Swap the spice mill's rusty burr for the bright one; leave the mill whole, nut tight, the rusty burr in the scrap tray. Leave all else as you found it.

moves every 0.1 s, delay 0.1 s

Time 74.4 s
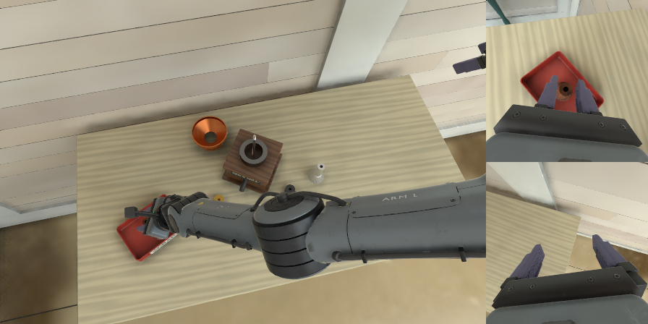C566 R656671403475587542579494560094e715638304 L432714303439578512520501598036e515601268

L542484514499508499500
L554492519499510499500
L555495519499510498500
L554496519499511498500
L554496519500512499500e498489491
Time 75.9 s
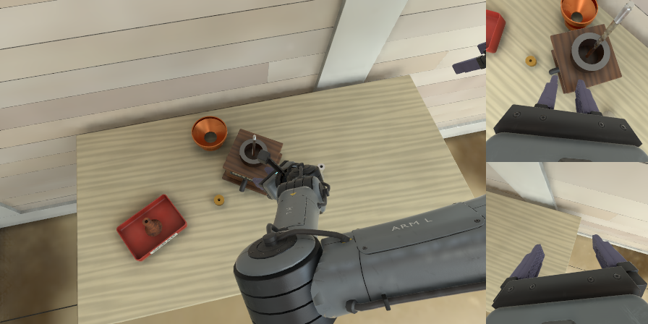C566 R656671403475587542579494560094e715639304 L520705332464583541577502564036e512591257

L553499519499512498500
L554501518499511498500
L554503517499510499500
L553505517500510499500e506518528
L541510514500508499500
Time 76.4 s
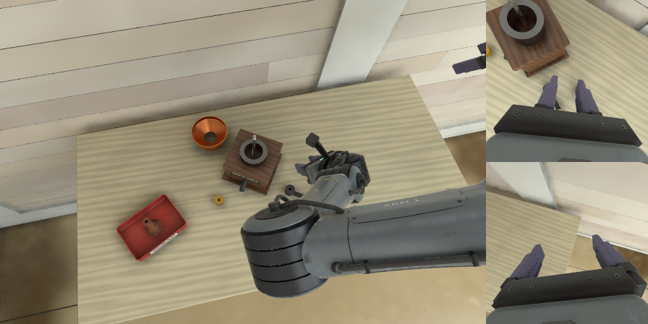C566 R656671403475587542579494560094e715638304 L550706342475585546588500547036e515599270

L526513509500505499500
L514510504499503500500
L506505502500502500500
hold
hold
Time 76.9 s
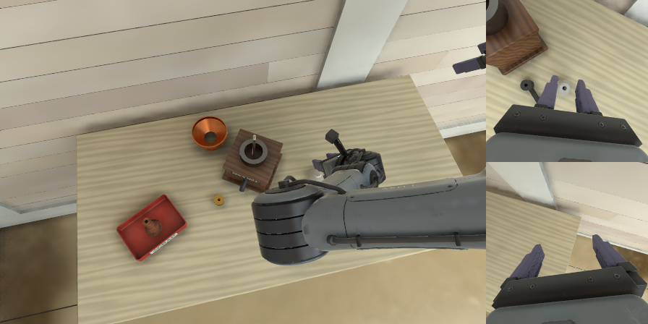C566 R656671403475587542579494560094e715638304 L558710345478585548591500541036e517604275

hold
L500500500
L500502500
L499511500
L498520501
L499523501
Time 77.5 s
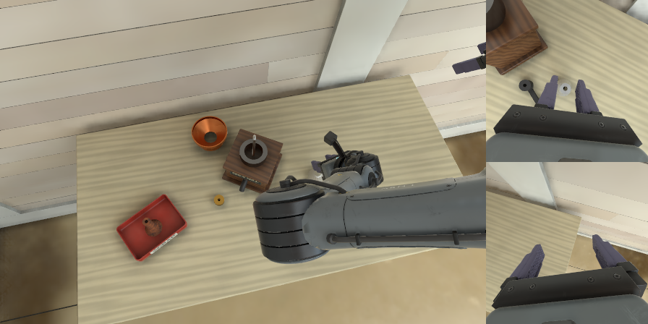C566 R656671403475587542579494560094e715638304 L557715345478585548591500541036e518606277

L500520500
L500513499
L500507499
hold
hold
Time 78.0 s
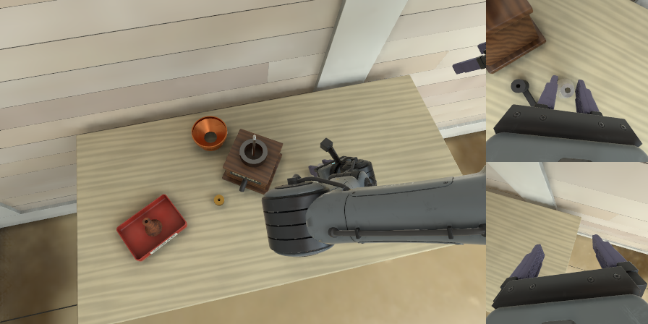C566 R656671403475587542579494560094e715638304 L557721345478585548591500541036e521610278

hold
L500500500500500500464
hold
hold
hold
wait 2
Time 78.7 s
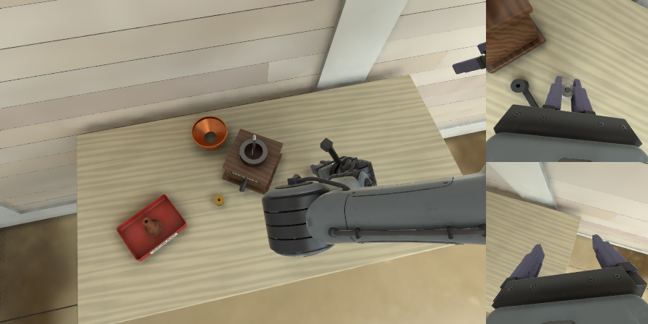C566 R656671403475587542579494560094e715638304 L557721345478585548591500541021e521610278

L498493501500499500500
L496481501
L488470501500497500500
L477463501500494500500
L470460502500492500500
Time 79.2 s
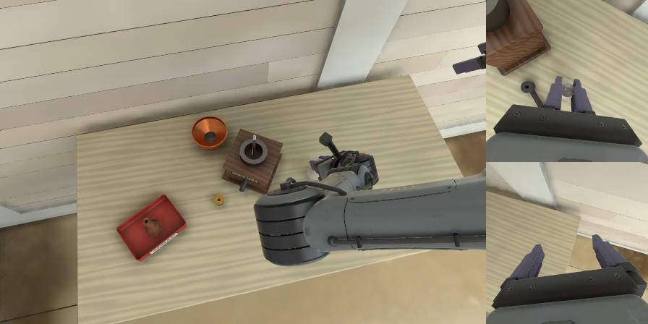C566 R656671403475587542579494560094e715638304 L552709345476585546589500546021e516603273

L468460503500492500500
L468461502500491500500
L468460502500491500500e492475485
L468461502500491500500e493476489
L468461503500490500500
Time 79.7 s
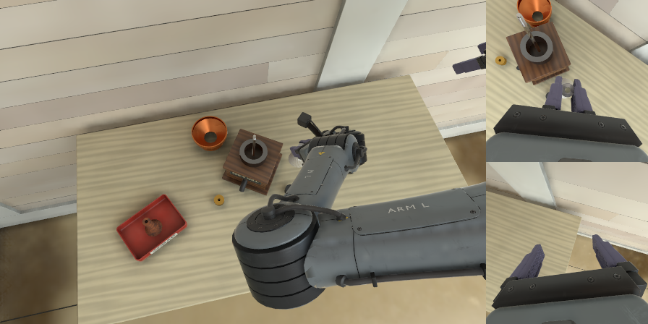C566 R656671403475587542579494560094e715638304 L534687346468585542580500560021e511589262

L468461502499491500500
L468461502499492500500
L471465502500492500500
L477473501500494500500
L485483501
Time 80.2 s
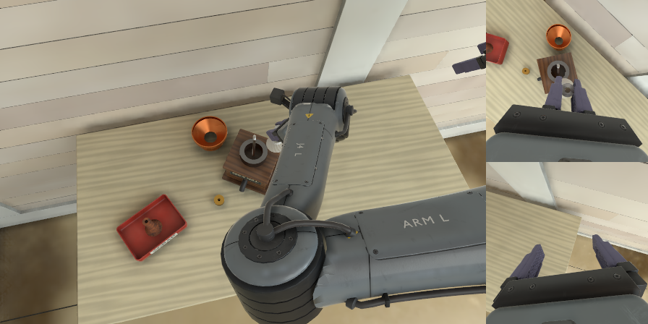C566 R656671403475587542579494560094e715638304 L518667347463585537570500572021e509580259

L493492501500499500500
L497497501
hold
hold
hold
L490500506499499501500
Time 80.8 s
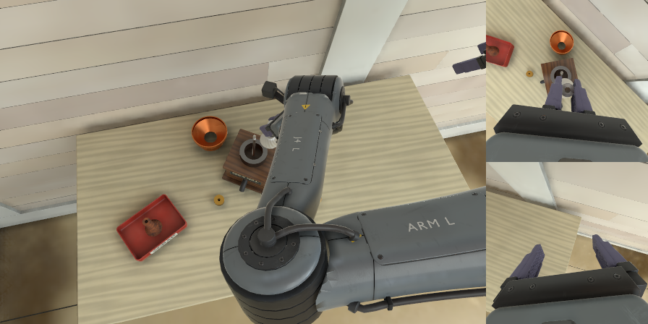C566 R656671403475587542579494560094e715638304 L516665348462585536569500572021e509579258

L480500511498499502500
L480501512498500502500
L485503508
L491504505
L495504503
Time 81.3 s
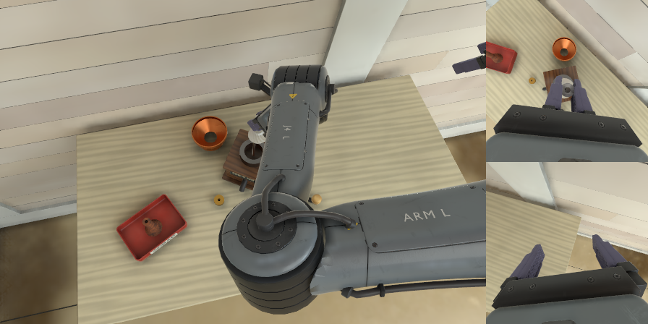C566 R656671403475587542579494560094e715638304 L508666352460585534569503573021e509580263

L498504501500500501500
L500505500
L500507500
L500508500
hold
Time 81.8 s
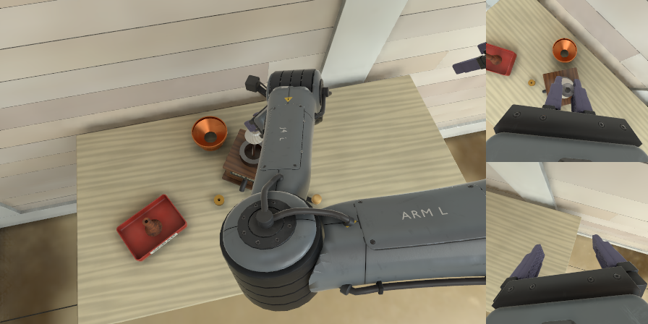C566 R656671403475587542579494560094e715638304 L507670353460585534569504573021e509581263

L500501499
hold
hold
L501503501
L501507502
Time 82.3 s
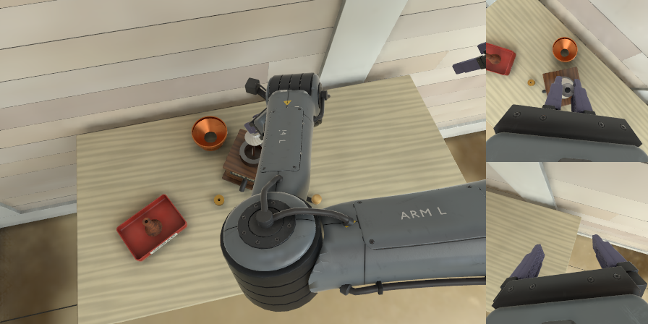C566 R656671403475587542579494560094e715638304 L507671353460585534569504573021e509581263

L501509501
L501509501
hold
L501501501
L501500501
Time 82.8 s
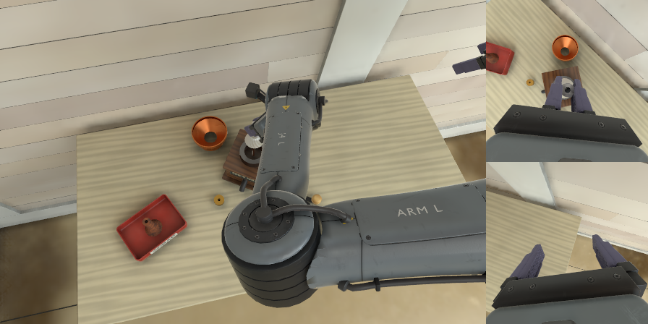C566 R656671403475587542579494560094e715638304 L507675353459585534569504573021e509583264

hold
L501501501
L500506500501500498500
L499513499502500498500
L499524499502500498500e501505500
L499532499e502509505
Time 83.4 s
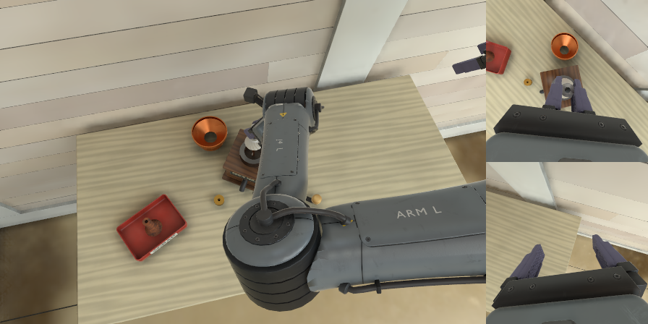C566 R656671403475587542579494560094e715639304 L507681353462585535569501573021e510584264

L499536500e503514508
L500536499e504515509
L500527499
L500516500
L499509500
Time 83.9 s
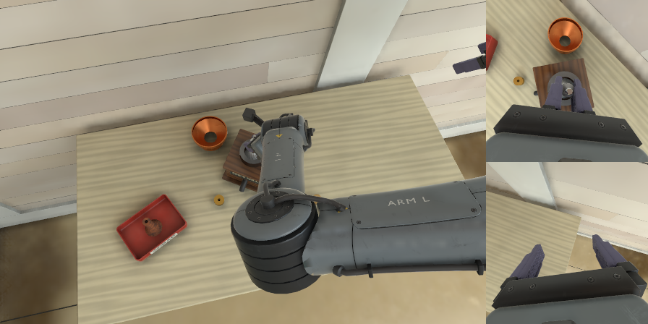C566 R656671403475587542579494560094e715638304 L506697353462585535569501573021e511591268

L500505500
hold
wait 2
L500502499500500500523
hold
hold
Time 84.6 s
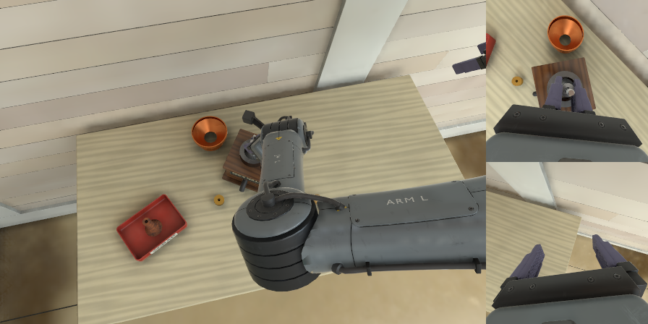C566 R656671403475587542579494560094e715638304 L506698352462585536569500573021e512592268

L500501500
hold
hold
L500491500
L500475500
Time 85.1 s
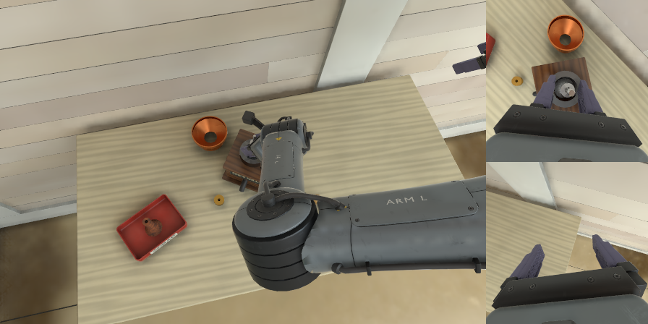C566 R656671403475587542579494560094e715638304 L507698352462585536569501573044e511591268

L496463501501500501500
L488457504501499501500
L477470508501498502500
L463495512502497503500
L457517514502497502500
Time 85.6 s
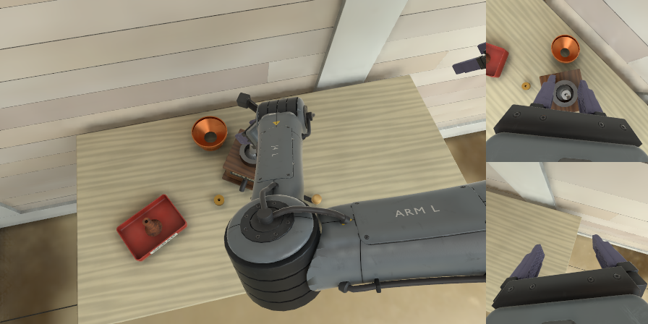C566 R656671403475587542579494560094e715638304 L499681355459583537567501574044e510585265

L457526514502497502500
L459530513503497503500e504516523
L461534512503497503500e506518527
L463536512503497503500e509522529
L465537511503497503500
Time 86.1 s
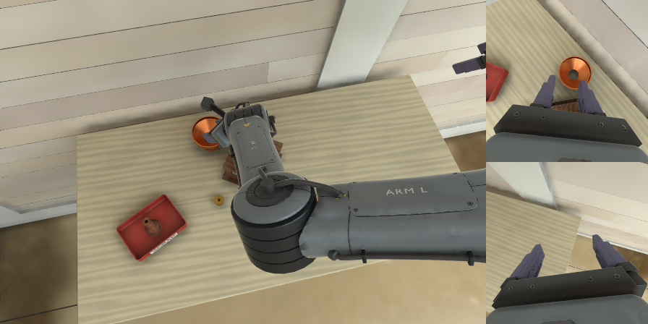C566 R656671403475587542579494560094e715638304 L476697362453580537562500578044e513595278

L472536508502497503500
L482531506
L491522503501499502500
L496512501
L498505500
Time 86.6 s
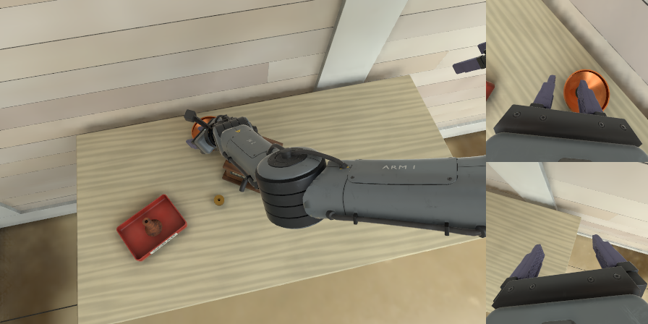C566 R656671403475587542579494560094e715638304 L465713366448577538559500580044e520606289

hold
hold
hold
hold
L501512500
L501523501500500499500
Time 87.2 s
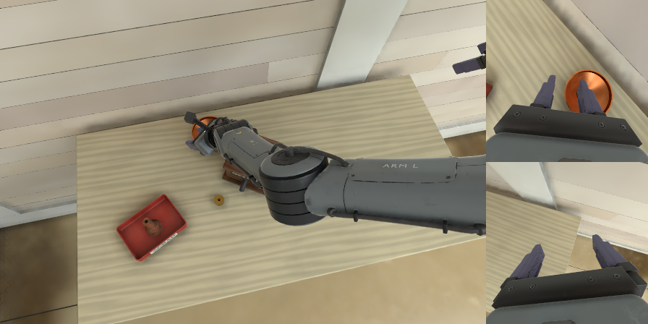C566 R656671403475587542579494560094e715638304 L464714366448577538559501580044e522607291

L502519501
L500507501
L498501499
hold
hold
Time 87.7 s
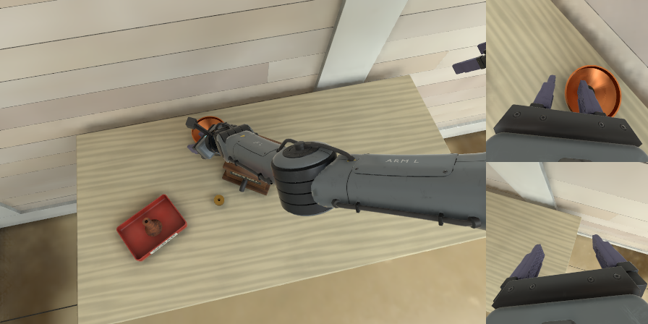C566 R656671403475587542579494560094e715638304 L464721366449577538559500580044e525611294

hold
L500500500500501500460
L500500500500501500460
L500500500500500500460
hold
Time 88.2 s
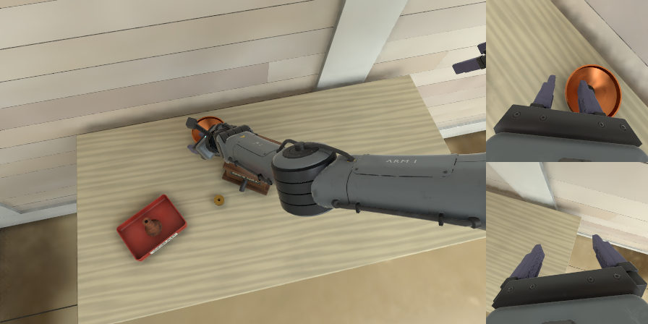C566 R656671403475587542579494560094e715638304 L464721366449577538560500580042e525611294

L500500500500500500466
hold
hold
L500500500
L500498500
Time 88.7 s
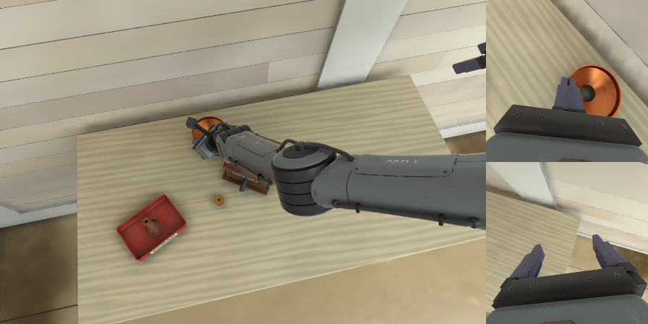C566 R656671403475587542579494560094e715638304 L464721366449577538560500580002e525611294

L500487500
L500473500
L499460500500499500500
L501452499
L504450497500499500500
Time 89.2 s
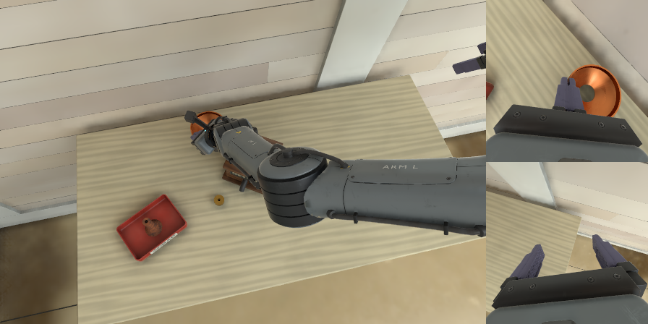C566 R656671403475587542579494560094e715638304 L465708366448577537559501580002e516600284

L507451494
L512452491500499500500e487471473
L517455488
L522459485499498500500
L526462481
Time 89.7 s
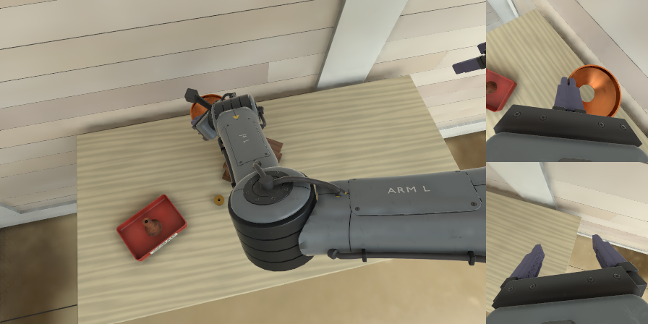C566 R656671403475587542579494560094e715638304 L472681361447577536558502581002e509585269

L529466479
L531470477500499500500
L534475476499498500500
L536481475
L535495476
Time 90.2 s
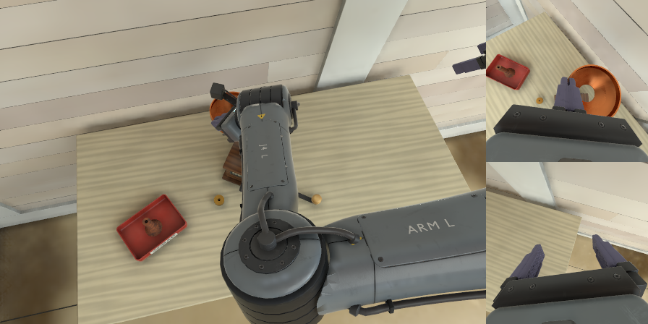C566 R656671403475587542579494560094e715638304 L489664348446577534556503583002e509578254

L530512478499499500500
L519533490497499501500e500511510
L508547501496500502500
L502544505496500502500
L502534502497500501500
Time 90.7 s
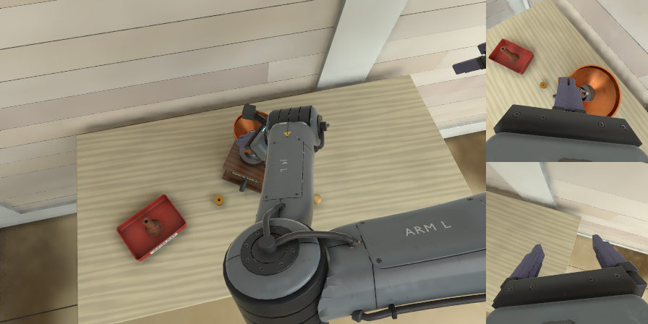C566 R656671403475587542579494560094e715638304 L500679342444578529555509583002e510585260

L501519501498500500500
L500508501
L500502501
hold
hold
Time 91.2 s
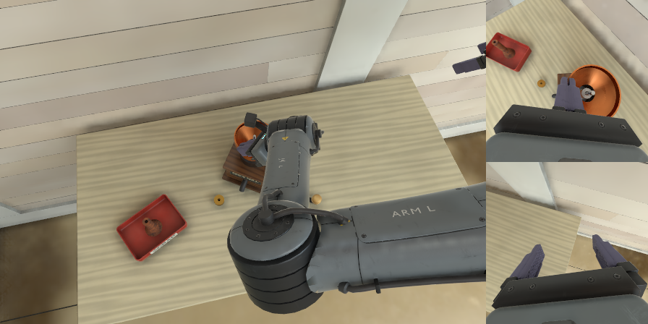C566 R656671403475587542579494560094e715638304 L500686343444578527555511583002e510588263

L501503500
L501507501501500499500
L501508501
L500505500
L499502498
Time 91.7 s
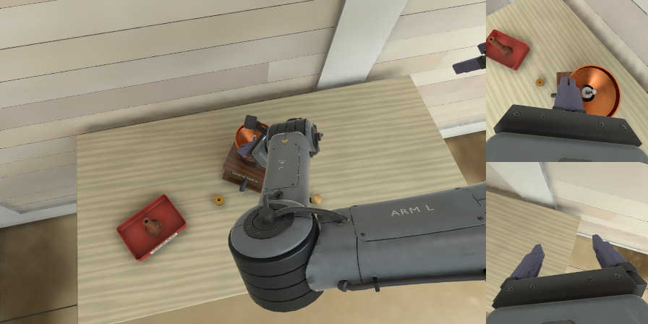C566 R656671403475587542579494560094e715638304 L501689343444578527555510583002e511589263

L498501496
L498501495
L499501496
L499503497501500499500
L499506497502500499500
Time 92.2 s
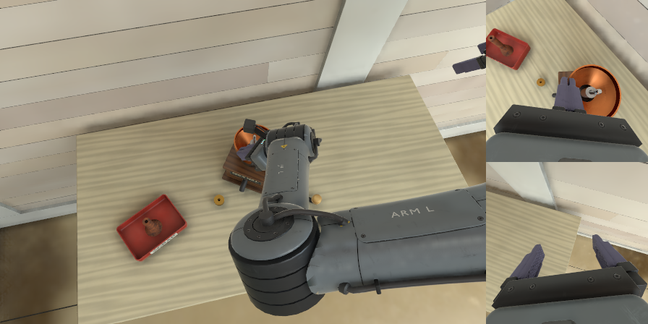C566 R656671403475587542579494560094e715638304 L500690342444578528555509583002e511588262

L500507498504500498500
L500507498505500498500
L500507499505500498500
L500506499505500498500
hold
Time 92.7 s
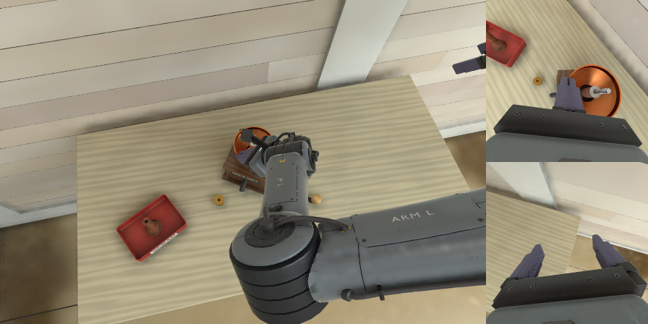C566 R656671403475587542579494560094e715638304 L500694341447578534555501584002e511588259

hold
L500501500
hold
L500501500500500500540
L500501500500500500540
L500501500500500500540
L500501500500500500540
L500501500500500500540
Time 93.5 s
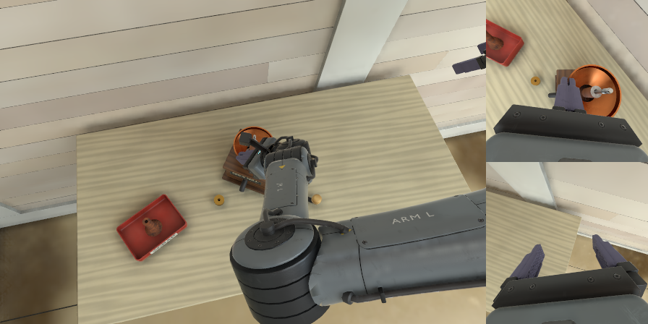C566 R656671403475587542579494560094e715638304 L499695340447577535555499584014e511588259

L500501500500500500530
hold
hold
L501498500
L505489499500501500500
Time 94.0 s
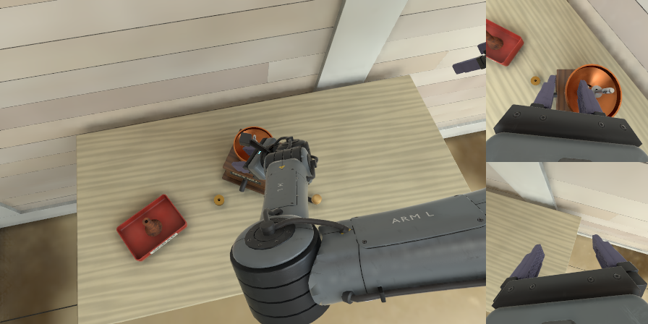C566 R656671403475587542579494560094e715638304 L500695340448577535555499584044e511588259

L512481497499502499500
L528487493498504498500
L543500490497505497500
L550511489497506497500e501506504
L548518490497507497500e501510509
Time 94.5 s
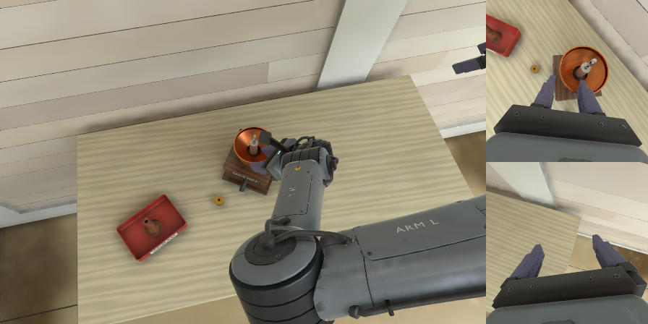C566 R656671403475587542579494560094e715638304 L517692336453581536561500579044e511587256

L541527492497507496500e503516513
L535537492497507496500e505521516
L524544494497507497500e506522519
L515546497497506497500
L507540499498505497500
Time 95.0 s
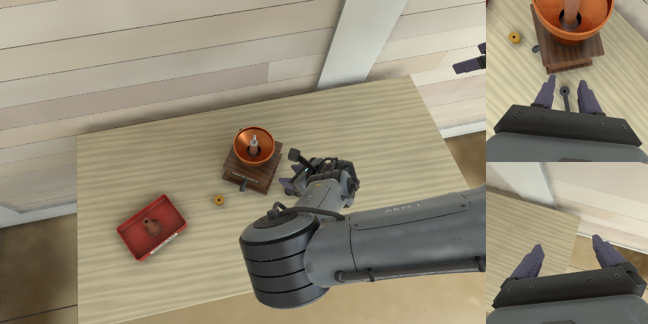C566 R656671403475587542579494560094e715638304 L534712333463586537571500570044e514598266

L503530499498503498500
L500517499499502499500
L500507500
L500502500
hold
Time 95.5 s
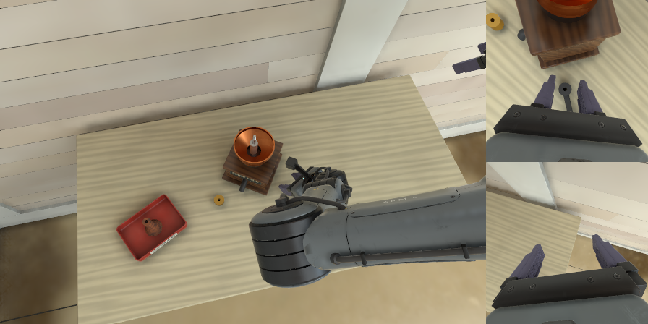C566 R656671403475587542579494560094e715638304 L534721332466587537574500568044e516603269

hold
hold
L500510500
L500520500
L501522500
L500518500
